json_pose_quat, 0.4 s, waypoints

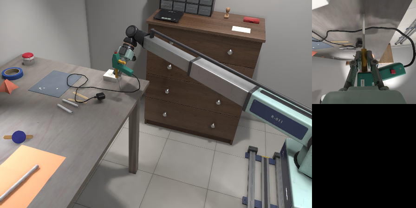R 995 -303 121, 14 68 -72, -98 20 0, 15. Base. Camera 461 879 855, 21 -79 -58, -95 -30 6
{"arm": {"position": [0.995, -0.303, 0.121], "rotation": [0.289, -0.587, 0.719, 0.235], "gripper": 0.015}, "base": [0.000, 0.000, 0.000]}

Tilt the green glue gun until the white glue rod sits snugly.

{"arm": {"position": [0.995, -0.304, 0.122], "rotation": [0.307, -0.581, 0.711, 0.249], "gripper": 0.000}}
